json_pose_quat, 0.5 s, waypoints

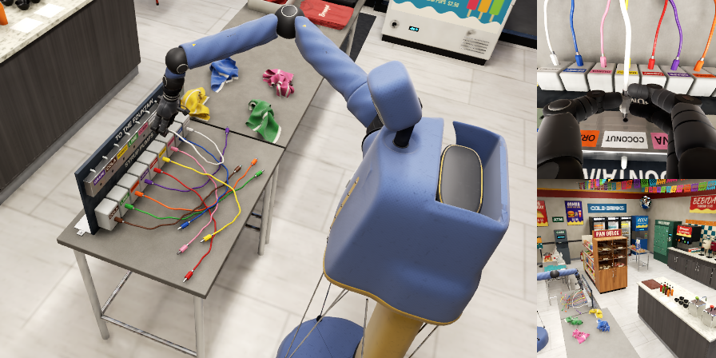R 935 -312 230, 22 -2 -97, 7 100 0, 8, tips 0 -17 159, 15 10 162, -15 15 160. Base. Camera 150 1082 1547, 16 -69 -71, -95 -31 8
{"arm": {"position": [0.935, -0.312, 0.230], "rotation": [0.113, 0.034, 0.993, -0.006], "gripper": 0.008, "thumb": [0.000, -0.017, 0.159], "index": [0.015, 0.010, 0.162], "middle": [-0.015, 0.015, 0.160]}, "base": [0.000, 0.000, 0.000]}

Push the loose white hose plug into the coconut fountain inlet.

{"arm": {"position": [0.939, -0.312, 0.229], "rotation": [0.115, 0.030, 0.993, -0.006], "gripper": 0.000, "thumb": [0.000, 0.007, 0.142], "index": [0.015, -0.012, 0.146], "middle": [-0.015, -0.006, 0.148]}, "base": [0.000, 0.000, 0.001]}
